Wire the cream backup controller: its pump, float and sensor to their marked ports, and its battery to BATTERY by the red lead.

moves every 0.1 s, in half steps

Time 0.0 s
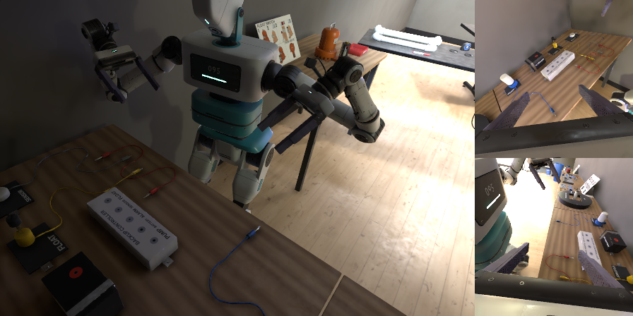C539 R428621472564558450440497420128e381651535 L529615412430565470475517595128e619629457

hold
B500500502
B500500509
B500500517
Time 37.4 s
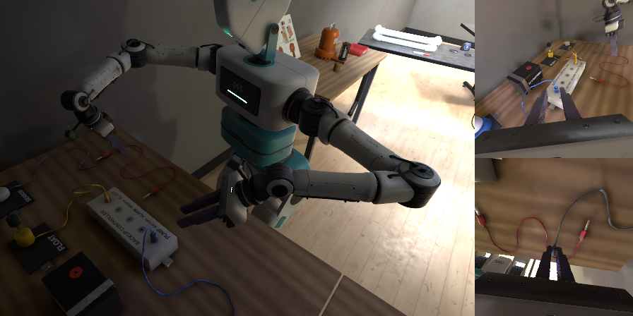C539 R404676467526593527422504562013e413603517 L476648368418557503503500600032e606608368

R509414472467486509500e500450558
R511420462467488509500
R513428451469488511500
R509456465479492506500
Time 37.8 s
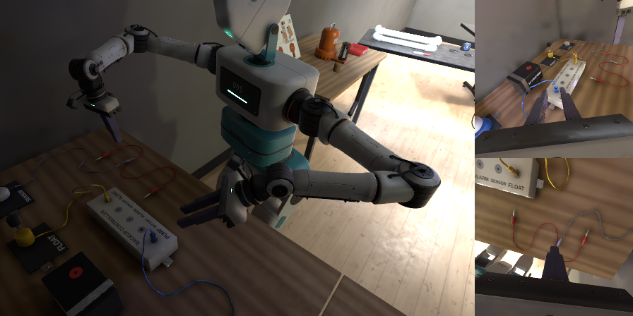C539 R406659459516598506415511552000e413593527 L476648368418557503503500600032e606608368

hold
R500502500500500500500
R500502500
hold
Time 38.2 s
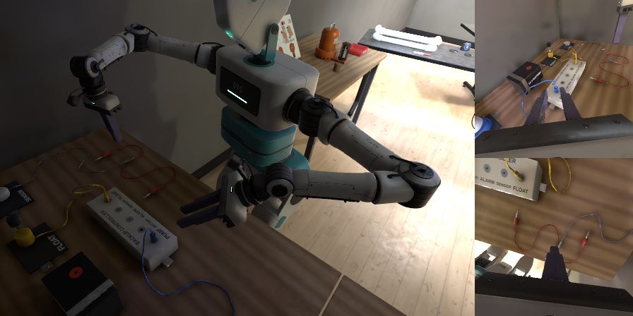C539 R407658458516599505415511552000e413593528 L476648368418557503503500600032e606608368

R501504503503502499522
R502520516511506495500
R501538527519510489500
R501546532525512488500
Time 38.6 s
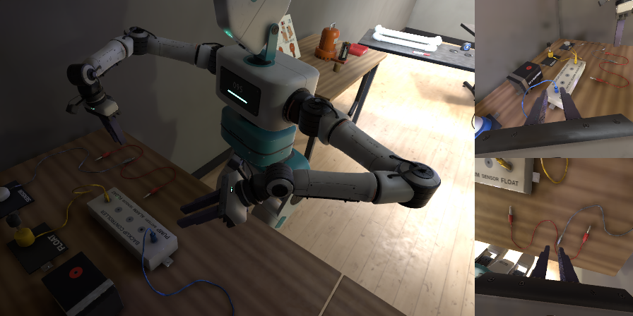C539 R407664462522597514419510558022e413595526 L476648368418557503503500600032e606608368

R500548529527514489500
R500550522525514488500
R501552517525514488500
R501552510527512489500
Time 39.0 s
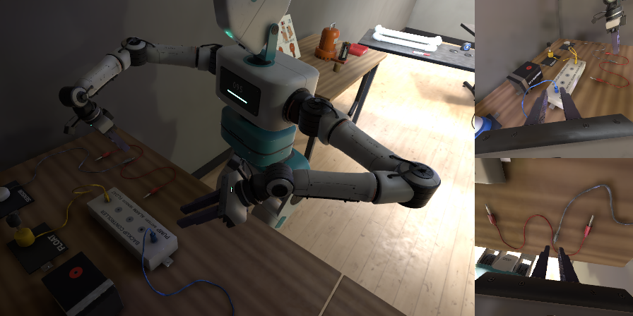C539 R407675467534589530427505568022e413601517 L476648368418557503503500600032e606608368

R501552503524512489500
R500548500518510491500
R500542500513506494500
R500534500508504498500
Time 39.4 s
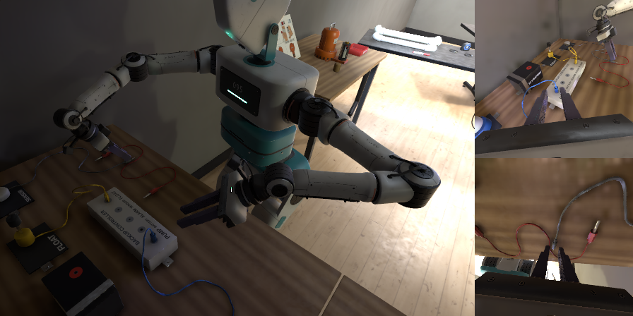C539 R407685467542582539431500573022e415610504 L476648368418557503503500600032e606608368

R499526502
R494514506500500500500
R493506507
R494504506
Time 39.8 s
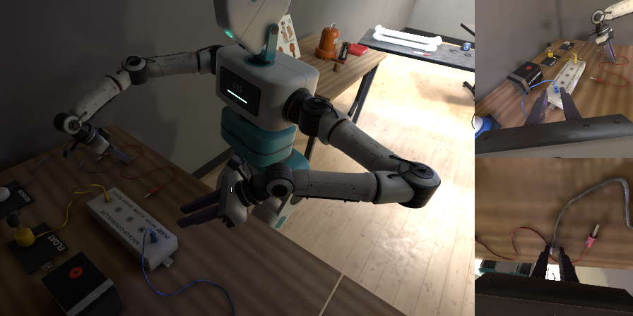C539 R406688468542582539432500573022e416613503 L476648368418557503503500600032e606608368

R495504504
R497504501
R500502500
hold
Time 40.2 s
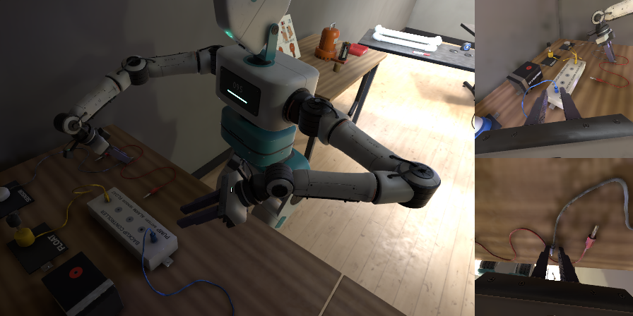C539 R406689469542582539432500573022e416613503 L476648368418557503503500600032e606608368

R500500500500500500478
hold
hold
hold
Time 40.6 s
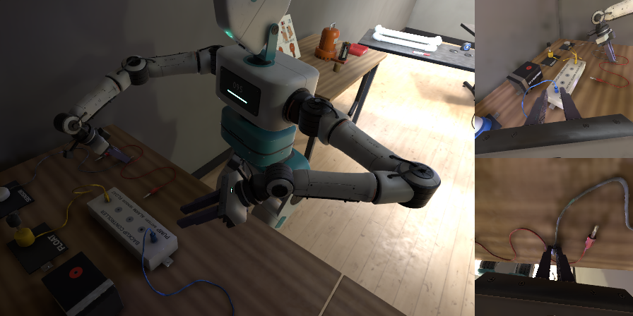C539 R406689469542582539432500573012e416613503 L476648368418557503503500600032e606608368

hold
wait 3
R501472498493498503500
R502442494486494507500
R502422489478492512500
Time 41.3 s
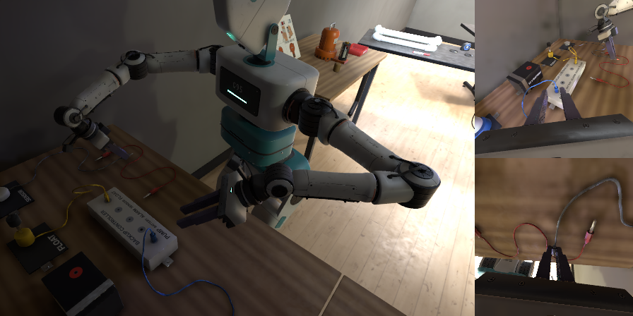C539 R406683468538585535430502571012e414608508 L476648368418557503503500600032e606608368

R507416483472488513500
R508414474469486513500e497440558
R509418465468488512500
R512426453468488512500
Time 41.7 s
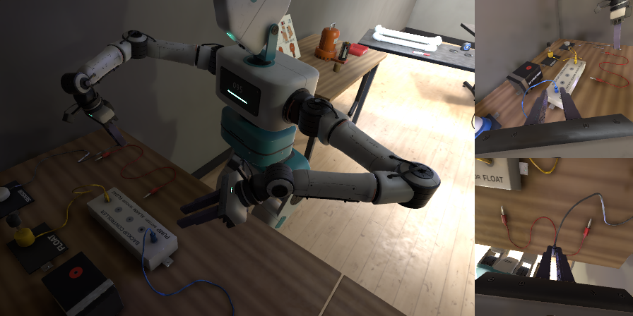C539 R407664462526595517423509563012e413595522 L476648368418557503503500600032e606609368

R513434444469488513500
R513444437469486513500
R515454431468486515500
R517464427467488514500
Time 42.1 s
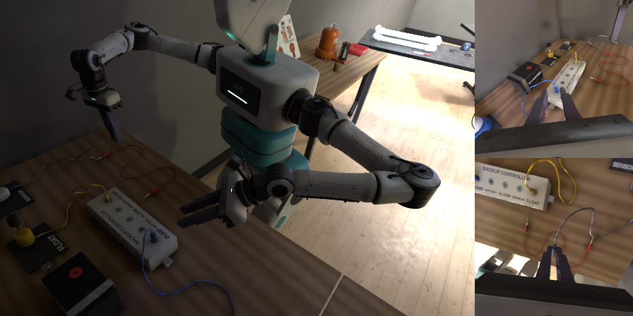C539 R410651448514599496415514551012e414590525 L476648368418557503503500600032e606609368

R517472425467488514500
R517480425468486515500
R518486423468486515500
R518492423467486514500
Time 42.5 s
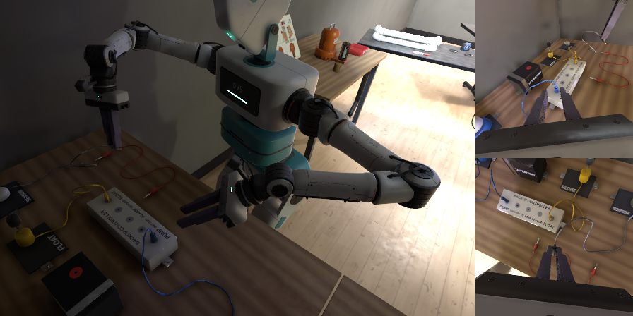C539 R414646431504596473409515539012e414590524 L476648368418557503503500600032e606609368

R518496423467486514500
R517502425467488514500e498510496
R517506425467488514500
R517514427467486514500
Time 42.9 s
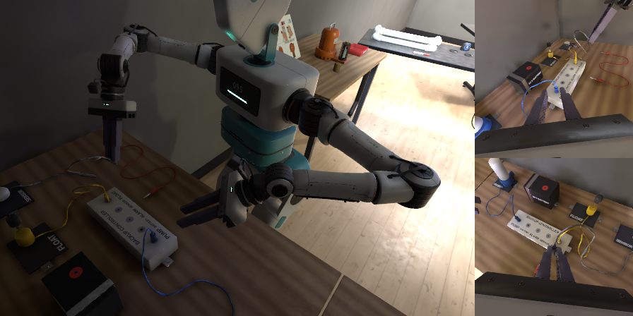C539 R418646414498587450404513526012e414592523 L476648368418557503503500600032e606608368

R515526431466486516500
R513538437466488516500
R513548444468488515500
R512558460469488513500
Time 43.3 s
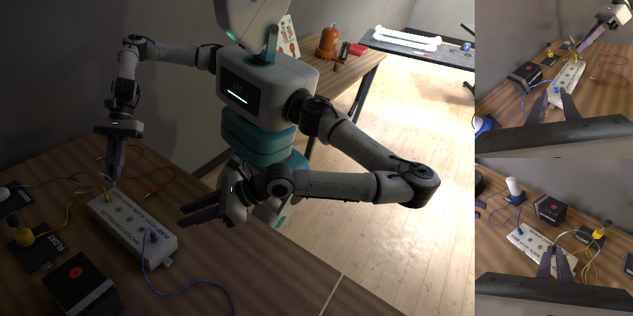C539 R422654400495571430401506513012e412601521 L476648368418557503503500600032e606608368

R508564477472488513500
R504558491479492510500
R502548497487496506500
R500528500
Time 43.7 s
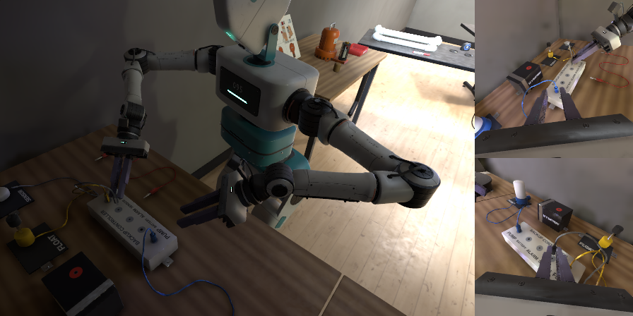C539 R423666396495558419400500506012e412614524 L476648368418557503503500600032e606608368

R499512502
hold
hold
hold
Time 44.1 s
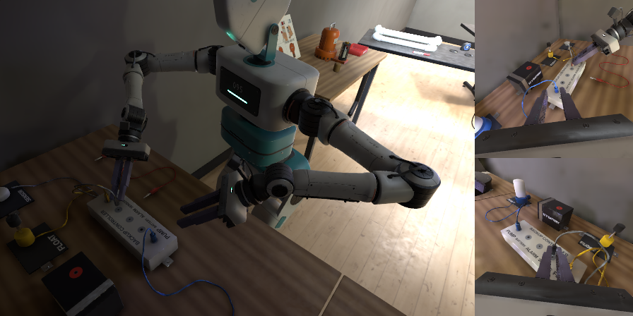C539 R423668396495558419400500506012e412615524 L476648368418557503503500600032e606608368

R500504500497500498500
R498510499492500497500e501510510
R498514499e501510506
R500514500e502512501
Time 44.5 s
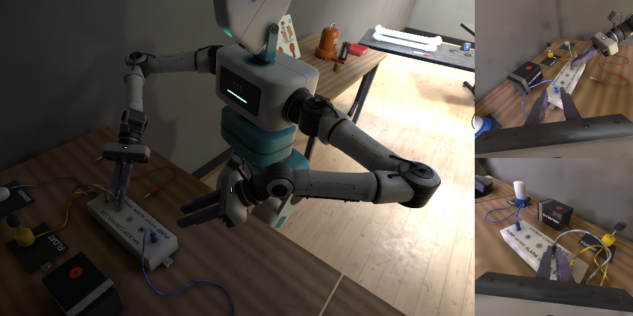C539 R423670396496555417400501506012e413617525 L476648368418557503503500600032e606608368

R500514500
R500518500
R499522502
R501528503503500499500
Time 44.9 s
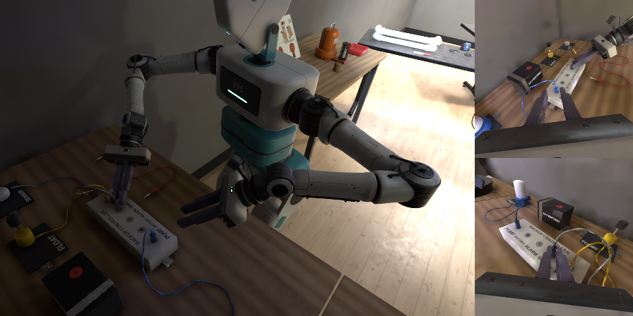C539 R423672396496554416400501506012e413620525 L476648368418557503503500600032e606608368

R499532504506500499500
R500540507
R500542507508500498500
R500536507
